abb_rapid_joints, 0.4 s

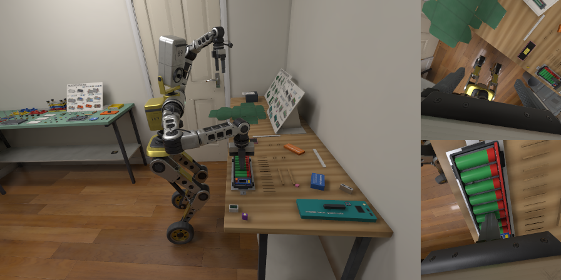R joints 69 85 -67 101 -91 92 -65, 375 -461 43, 1 -1 -100, 99 -17 1, 0. L joints 157 14 -119 70 -28 108 -119, 356 83 408, 0 0 -100, 21 -98 0, 110. Torso joints 312. Base. Camera 220 -1248 612, 2 89 -46, 99 -7 -9
T_ROB_R: MoveAbsJ [69.4,85.4,-67.3,100.8,-91.4,92.3,-65.2], vmax, fine, tool0;
T_ROB_R: g_MoveTo 0.0;
T_ROB_L: MoveAbsJ [156.7,13.8,-118.7,70.0,-28.5,108.1,-119.0], vmax, fine, tool0;
T_ROB_L: g_MoveTo 110.0;
Set_torso [311.9];
Set_base [0.0,0.0,0.0];

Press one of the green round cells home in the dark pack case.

T_ROB_R: MoveAbsJ [70.8,85.1,-65.8,100.6,-90.5,95.6,-65.0], vmax, fine, tool0;
T_ROB_L: MoveAbsJ [156.7,13.6,-118.7,69.6,-28.4,108.3,-119.1], vmax, fine, tool0;
